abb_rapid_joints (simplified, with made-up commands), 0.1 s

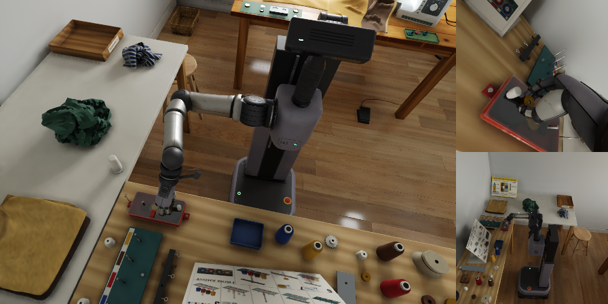R joints 118 101 70 114 -108 -67 27, 434 -404 830, -2 0 -100, 98 -19 -2, 16, tips 14 26 104, 20 54 105, 5 55 105, -8 34 53. Torso joints 611. Base. Camera 760 -202 1728, -55 -3 -83, -14 99 6
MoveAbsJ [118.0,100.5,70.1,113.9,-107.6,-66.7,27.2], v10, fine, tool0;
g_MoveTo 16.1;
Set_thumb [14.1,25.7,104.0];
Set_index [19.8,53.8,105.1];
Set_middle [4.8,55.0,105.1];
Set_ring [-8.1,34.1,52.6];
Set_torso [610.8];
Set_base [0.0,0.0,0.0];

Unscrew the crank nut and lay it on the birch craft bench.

MoveAbsJ [120.0,99.0,68.2,100.9,-79.2,-64.1,-23.0], v600, fine, tool0;
g_MoveTo 1.1;
Set_thumb [14.1,45.7,96.0];
Set_index [17.8,42.8,101.1];
Set_middle [4.8,43.0,100.1];
Set_ring [-8.1,34.1,50.6];
Set_base [-0.1,-0.2,0.0];
